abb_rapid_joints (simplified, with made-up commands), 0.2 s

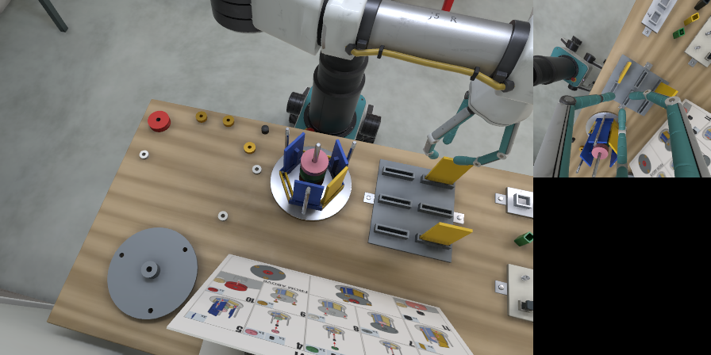R joints 104 -11 -87 76 -81 95 -98, 393 252 173, -1 -3 -100, 99 11 -1, 31, tips 0 -22 199, 19 11 199, -19 11 199. Torso joints 289. Camera 782 75 738, -37 -17 -91, -35 94 -3
MoveAbsJ [104.1,-11.2,-86.7,76.0,-81.3,95.2,-98.3], v10, fine, tool0;
g_MoveTo 31.4;
Set_thumb [0.0,-21.9,199.0];
Set_index [19.3,11.2,199.1];
Set_middle [-19.1,11.2,199.2];
Set_torso [289.2];

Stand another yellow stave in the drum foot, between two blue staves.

MoveAbsJ [102.3,-16.6,-88.1,73.4,-83.3,91.8,-95.9], v300, fine, tool0;
g_MoveTo 31.7;
Set_thumb [0.0,-22.0,198.9];
Set_index [18.8,10.5,199.3];
Set_middle [-19.4,11.6,199.1];
